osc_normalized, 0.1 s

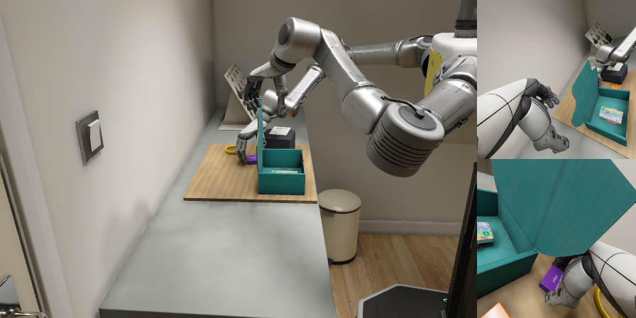R 694 -44 881, -9 14 -99, 73 68 3, 48, tips 13 15 134, 25 80 135, 7 78 135, -11 75 131. L 556 278 1170, 2 -17 -99, -89 45 -9, 69, tips 12 -8 134, 25 -93 136, 7 -94 136, -11 -94 132. Base. Camera 311 1299 1449, 29 -88 -38, -95 -30 -3

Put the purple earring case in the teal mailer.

[0.001, 0.004, 0.040, 0.000, 0.000, 0.000, 0.35, 0.000, 0.000, 0.000, 0.000, 0.000, 0.000, 0.000, 0.000, 0.000, 0.000, 0.000, 0.000, 0.001, 0.002, -0.006, -0.001, -0.002, 0.008, -0.34, 0.000, 0.000, 0.000, 0.000, 0.000, 0.000, 0.000, 0.000, 0.000, 0.000, 0.000, 0.000, 0.000, 0.000, 0.000]
